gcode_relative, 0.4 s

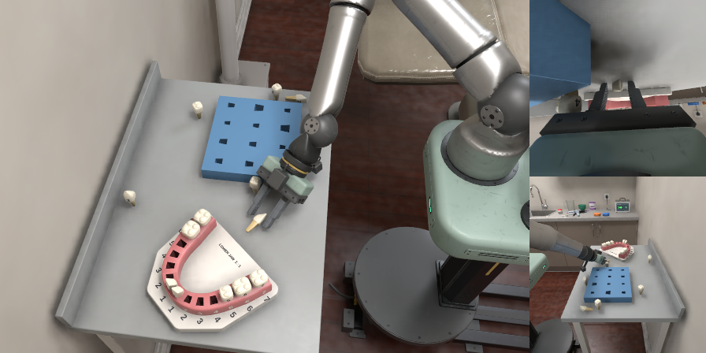R 501 183 16, 46 60 -66, -79 61 0, 36. Base. Camera 428 694 904, 7 -57 -82, -99 -13 0

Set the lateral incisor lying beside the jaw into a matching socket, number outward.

G91 G1 X0.6 Y0.3 Z-0.2 A0.0 B0.0 C0.0 S16.1
